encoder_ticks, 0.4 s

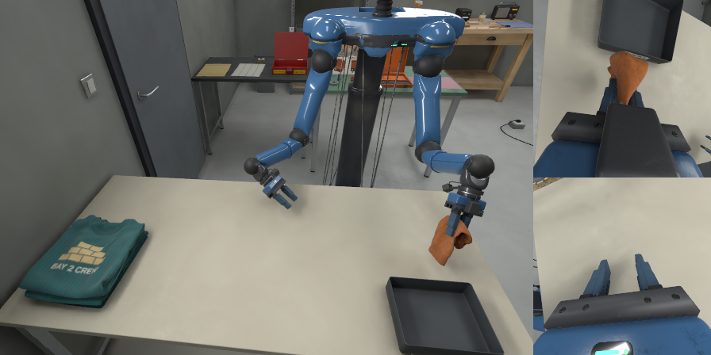R joints 29 20 78 59 -104 90, 552 -269 57, 26 81 -53, 95 -30 0, 45. L joints 12 33 89 14 -92 3, 703 290 167, 52 -14 -84, 12 -96 24, 21. Torso joints 597. Base. Camera 1457 -127 907, -76 -21 -62, -24 97 -3
2382,2270,2935,2716,868,3073,45,2183,2425,3062,2212,997,2088,21,597,0,0,2048

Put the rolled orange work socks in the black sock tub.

2382,2270,2935,2716,868,3073,45,2225,2389,3127,2216,968,2087,18,597,11,2,2017
